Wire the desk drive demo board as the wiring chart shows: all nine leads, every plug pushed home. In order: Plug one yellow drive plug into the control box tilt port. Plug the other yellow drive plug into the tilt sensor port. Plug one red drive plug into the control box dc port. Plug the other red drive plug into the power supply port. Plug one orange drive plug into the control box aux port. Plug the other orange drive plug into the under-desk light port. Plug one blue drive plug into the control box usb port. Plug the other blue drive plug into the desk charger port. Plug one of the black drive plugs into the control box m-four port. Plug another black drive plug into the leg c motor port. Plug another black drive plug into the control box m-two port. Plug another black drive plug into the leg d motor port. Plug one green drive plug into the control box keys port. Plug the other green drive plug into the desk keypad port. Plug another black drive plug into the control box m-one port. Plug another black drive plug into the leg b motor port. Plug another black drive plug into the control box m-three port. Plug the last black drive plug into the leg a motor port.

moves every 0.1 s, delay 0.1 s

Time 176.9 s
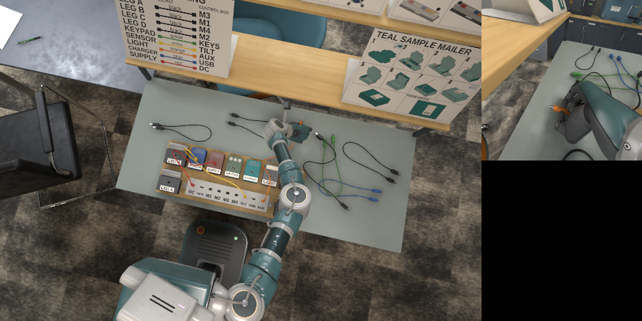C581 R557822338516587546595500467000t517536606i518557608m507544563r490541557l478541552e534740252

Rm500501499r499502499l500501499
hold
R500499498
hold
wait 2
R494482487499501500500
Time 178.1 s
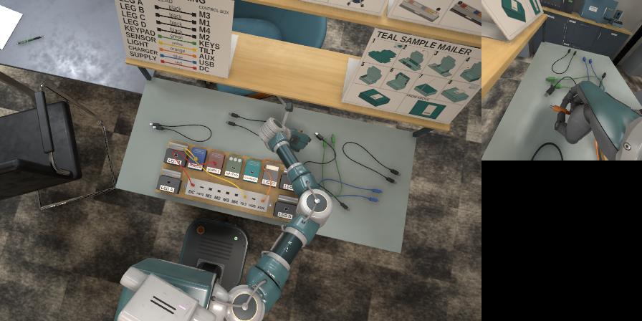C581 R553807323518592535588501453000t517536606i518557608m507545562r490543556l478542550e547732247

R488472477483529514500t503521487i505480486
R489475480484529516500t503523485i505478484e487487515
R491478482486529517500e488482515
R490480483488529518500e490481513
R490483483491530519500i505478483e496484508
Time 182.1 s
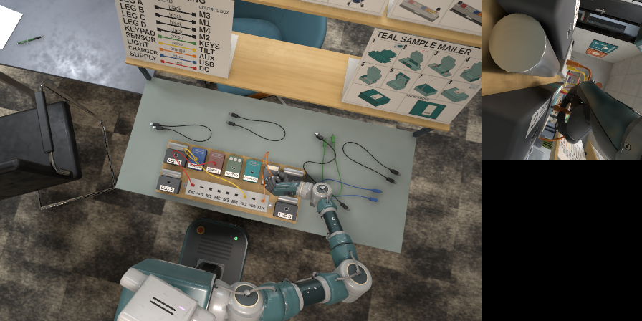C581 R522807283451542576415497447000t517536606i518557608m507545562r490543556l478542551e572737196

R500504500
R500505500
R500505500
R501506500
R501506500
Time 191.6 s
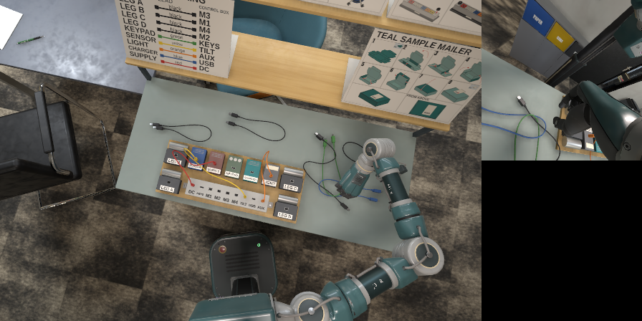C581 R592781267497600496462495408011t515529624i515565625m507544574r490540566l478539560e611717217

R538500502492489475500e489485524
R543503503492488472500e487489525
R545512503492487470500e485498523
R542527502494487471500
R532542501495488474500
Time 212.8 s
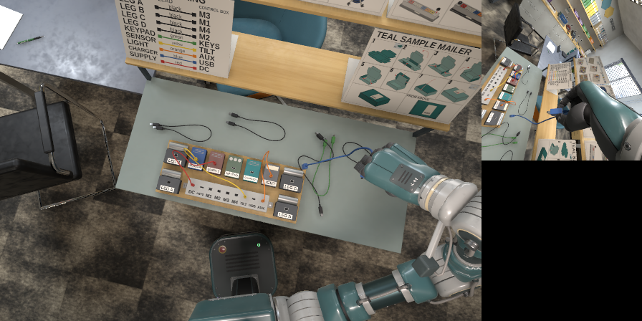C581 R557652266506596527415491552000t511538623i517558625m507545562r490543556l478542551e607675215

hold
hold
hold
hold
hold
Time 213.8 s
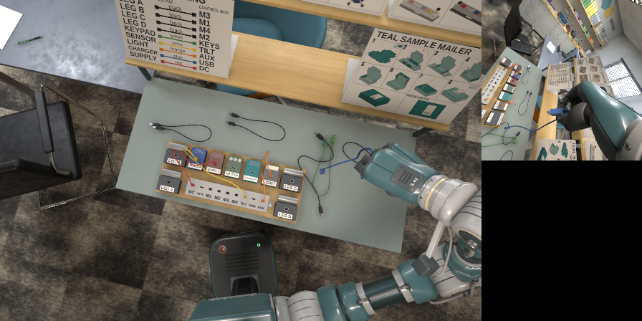C581 R557652266506596527415491552000t511538623i517558625m507545562r490543556l478542551e607675215

hold
hold
hold
hold
hold
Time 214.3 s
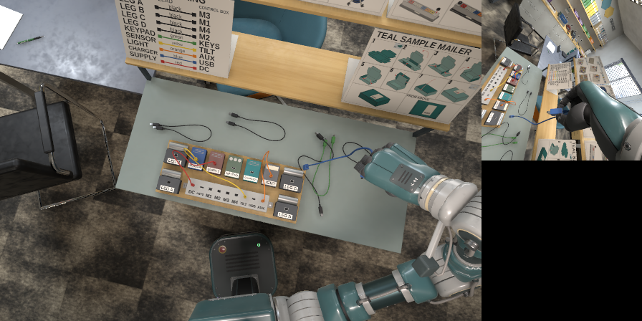C581 R557652266506596527415491552000t511538623i517558625m507545562r490543556l478542551e607675215

hold
hold
hold
hold
hold
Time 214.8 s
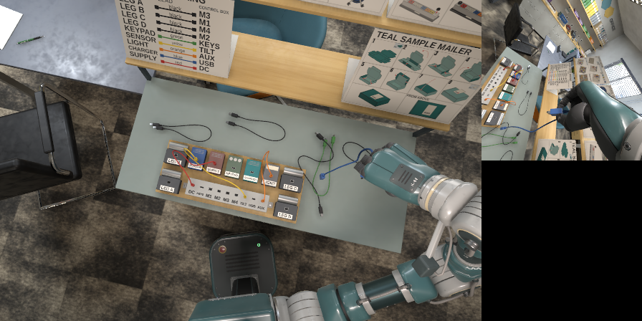C581 R557652266506596527415491552000t511538623i517558625m507545562r490543556l478542551e607675215

hold
hold
hold
hold
hold
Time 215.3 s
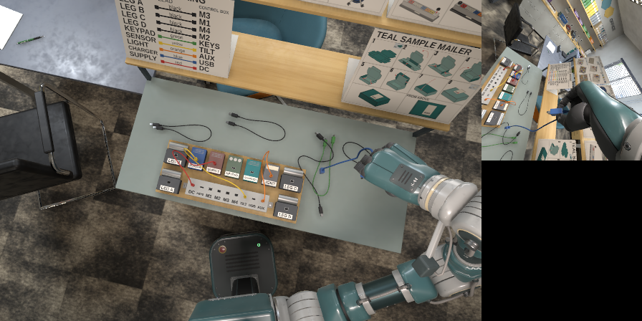C581 R557652266506596527415491552000t511538623i517558625m507545562r490543556l478542551e607675215

hold
hold
hold
hold
hold
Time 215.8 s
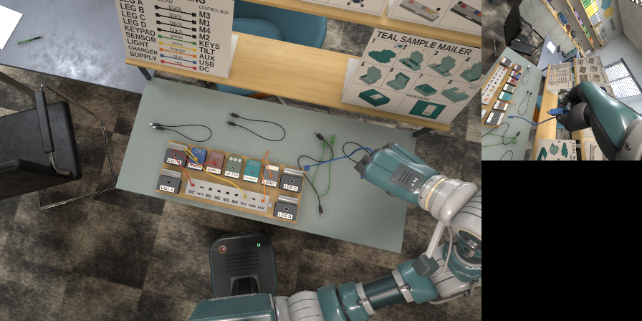C581 R557652266506596527415491552000t511538623i517558625m507545562r490543556l478542551e607675215

hold
hold
hold
hold
hold
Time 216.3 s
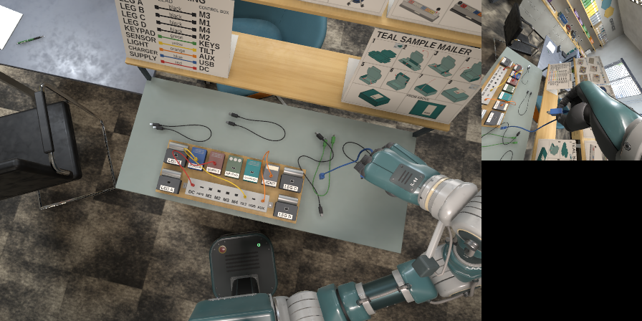C581 R557652266506596527415491552000t511538623i517558625m507545562r490543556l478542551e607675215

hold
hold
hold
hold
hold
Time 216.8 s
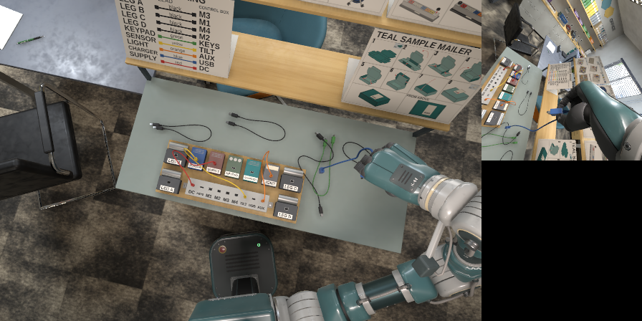C581 R557652266506596527415491552000t511538623i517558625m507545562r490543556l478542551e607675215

hold
hold
hold
hold
hold
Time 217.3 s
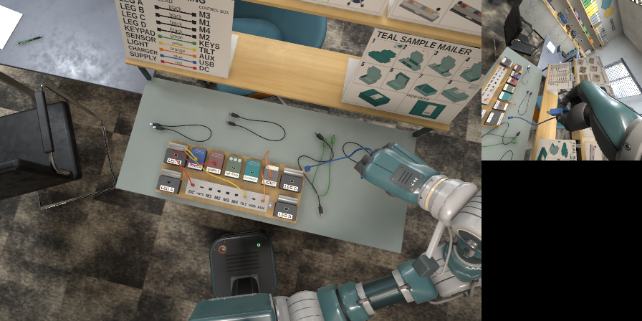C581 R557652266506596527415491552000t511538623i517558625m507545562r490543556l478542551e607675215

R496501513502488506500
R494503529504475513500
R495505536505470518500
R495505534505472521500e499515511
R495505530506475524500
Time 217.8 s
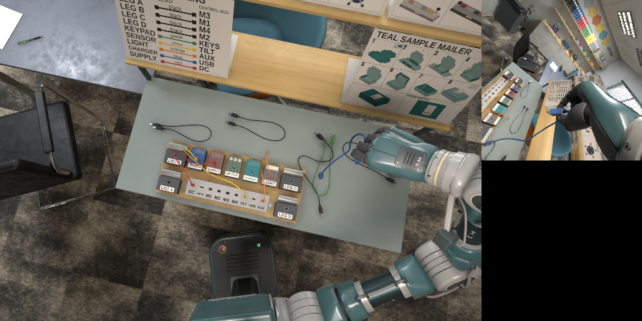C581 R555653276483594529406476526000t511538623i517558625m507545562r490543556l478542551e607679219

R495504527506478527500
R495505526504482530500
R495507527502486532500
R495508527501491534500
R495508525499496535500
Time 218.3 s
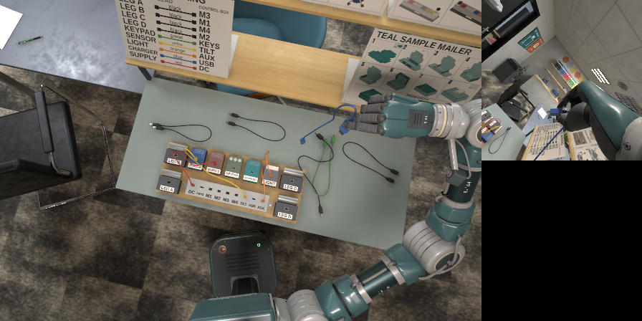C581 R551655292432570521427432490000t512538624i517558625m507545562r490543556l478542551e605689226

R495509523496502535500
R494511522493507534500
R493512521489511532500
R492513519485515529500e512520480
R492514518481518524500e512515477
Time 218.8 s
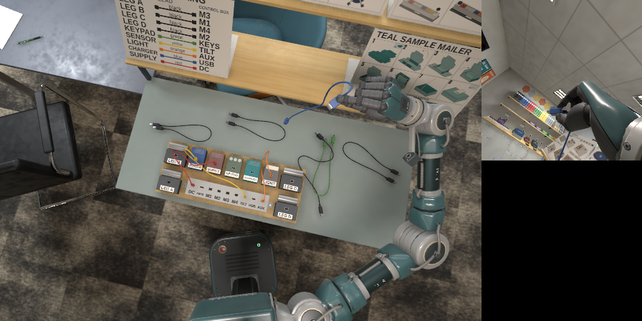C581 R548658304405524521474403496000t512538624i517558625m507545562r490543556l478542551e608705224

R492515516478519520500e511513476
R492516515476519516500e509509479
R493516514475518512500
R494513509479514506500
R495509504485508502500
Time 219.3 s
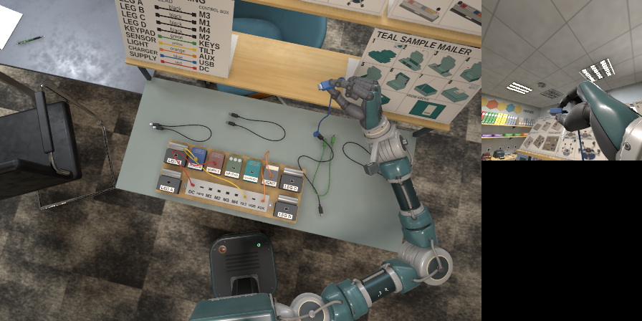C581 R545666316414502551519409537000t512538624i517558625m507545562r490543556l478542551e613711214

R497505502490505501500
R494504502491504501500
R495505502490504500500
R496506501490504500500
R498507502487506500500
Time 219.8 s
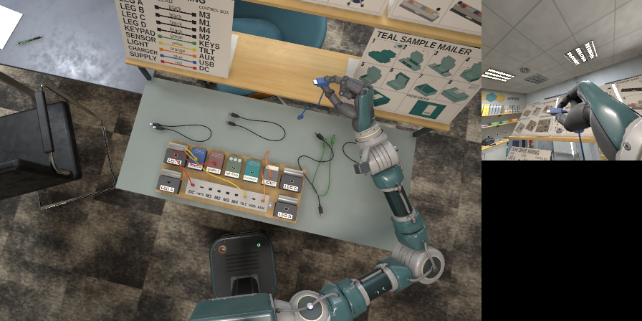C581 R544670319419513558526420554000t512538624i517558625m507545562r490543556l478542551e612719214

R496512506478507499500
R495516510469507497500
R495519510466505495500e493485521
R496523510465502494500
R497527511465497494500
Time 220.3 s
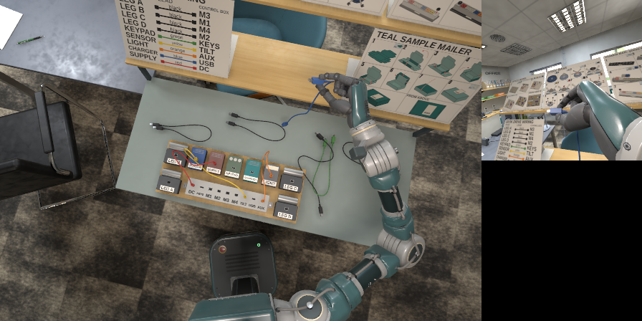C581 R543677323426536557531443576000t512538624i517558625m507545562r490543556l478542551e605725224

R497531511466494494500
R498538510469491494500
R498545508476491496500
R500552506487494498500
R498556499495498498500
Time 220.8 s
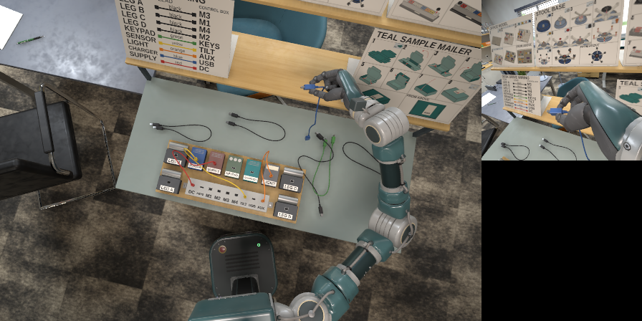C581 R542698328428567516518496598000t513538624i517558625m507545562r490543556l478542551e598720236

R492552485499500495500
R484546471499501490500
R478541462498501484500
R473539457496501480500t507528487
R471535454495501476500
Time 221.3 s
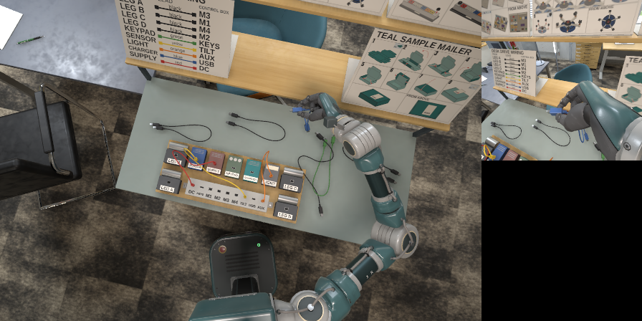C581 R538725319438577511517500598000t513538624i517558625m507545562r490543556l478542551e603727227

R470534453494501473500
R469532452493500471500
R468532451492500470500
R467532451492501469500e465504538
R469530454493501470500e462495540
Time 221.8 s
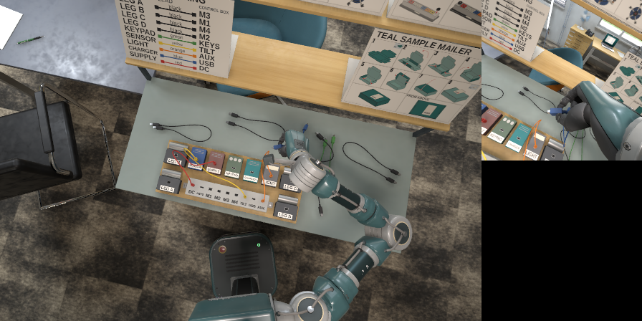C581 R526742297475597503519501598000t512538624i517558625m507545562r490543556l478542551e597728234

R475524462494500474500e465485536
R479520469494500479500e471471532
R481519472494500482500e471454531
R480523470494501481500e459445533
R478529466494501479500e440447534
